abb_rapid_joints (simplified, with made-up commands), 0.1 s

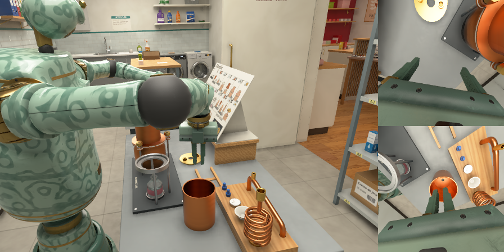R joints 106 30 -105 102 123 -93 24, 472 -117 205, -1 0 -100, 96 -28 -1, 12. L joints 89 74 -93 115 112 -97 -1, 412 366 160, 0 0 -100, -95 -31 0, 102. Torso joints 319. Base. Camera 311 -769 582, 19 91 -36, 98 -21 -3
T_ROB_R: MoveAbsJ [106.2,29.9,-105.4,101.8,123.2,-92.9,24.5], v10, fine, tool0;
T_ROB_R: g_MoveTo 12.0;
T_ROB_L: MoveAbsJ [88.9,74.0,-93.0,115.1,112.4,-96.8,-0.8], v10, fine, tool0;
T_ROB_L: g_MoveTo 102.2;
Set_torso [319.1];
Set_base [0.0,0.0,0.0];

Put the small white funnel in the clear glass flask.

T_ROB_R: MoveAbsJ [103.4,31.6,-105.2,93.5,121.6,-92.6,19.4], v400, fine, tool0;
T_ROB_R: g_MoveTo 9.5;
T_ROB_L: MoveAbsJ [88.9,73.9,-93.0,115.0,112.4,-96.8,-0.8], v10, fine, tool0;
Set_base [-0.3,0.1,0.0];
